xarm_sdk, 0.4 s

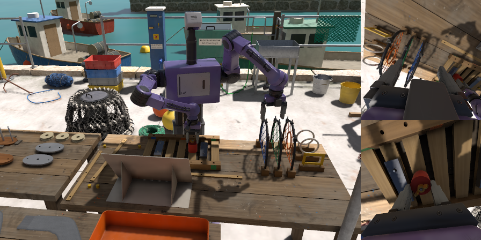R 256 -28 99, 0 0 -100, -28 -96 0, 50. L 490 351 347, 0 0 -100, 0 -100 0, 94. Base. Camera 1752 -261 1033, -88 10 -46, 12 99 -2
right.set_servo_cartesian([255.9, -27.7, 99.4, -179.9, -0.1, -16.3])
right.set_gripper_position(451)
left.set_servo_cartesian([490.2, 351.1, 347.4, 180.0, 0.1, 0.0])
left.set_gripper_position(850)
base.move(0.0, 0.0, 0.0)

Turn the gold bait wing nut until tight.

right.set_servo_cartesian([255.9, -27.9, 99.7, -180.0, -0.1, 41.1])
left.set_servo_cartesian([490.0, 350.6, 347.5, 180.0, 0.1, 0.0])
base.move(-0.1, 0.0, 0.0)
